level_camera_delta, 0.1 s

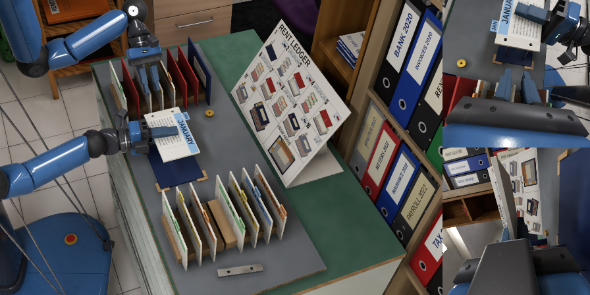R -76 1187 1083, 97 0 22, 0 100 0, 9. L -149 1159 1236, 23 78 -58, -93 0 -37, 22. Base. Camera 1309, 4 75 66, 100 -5 0

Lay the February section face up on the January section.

R500502499500500500491 L495537512506500502500 B500500500
